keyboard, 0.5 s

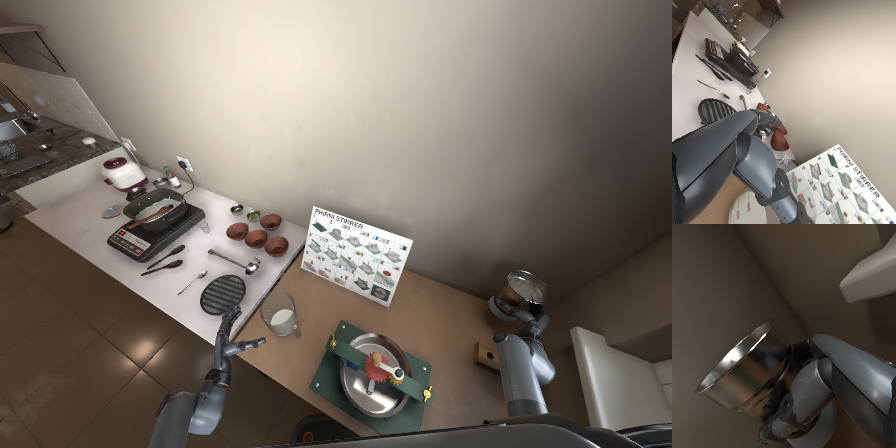R 601 714 338, -6 29 96, 100 1 6, 91, tips 16 -11 122, 29 101 125, 6 92 126, -17 95 121. L -266 706 261, 68 4 73, 73 -2 -68, 96, tips 17 26 116, 30 -119 116, 6 -120 117, -19 -119 114. Base. Head -4 46. Camera 890, 0 72 69, 100 0 0

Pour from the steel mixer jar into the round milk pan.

R> x15 middle 0 0 1 L> d1 r1
